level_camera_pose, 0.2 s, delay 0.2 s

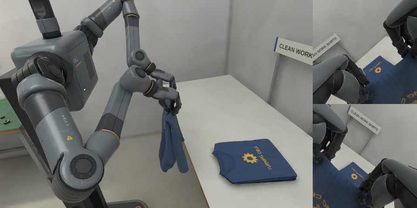R 17 417 654, 11 99 11, 97 -13 20, 2, tips 13 34 125, 24 51 125, 6 53 126, -13 49 121. L 13 418 782, 12 99 -9, -99 12 10, 3, tips 19 -34 124, 24 -53 126, 6 -53 126, -13 -48 121. Base. Camera 1655, -5 51 86, 99 11 0
R504604414511599511597487520002t500500500i500500500m500500500r500500500 L503604446512599491401512510003t500500500i500500500m500500500r500500500 B500500500

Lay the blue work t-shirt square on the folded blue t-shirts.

R504604414511599511597487520000t506525491i499488495m500492496r501499500 L504604446511599491401512510000t500477491i499515494m500508496 B497500487
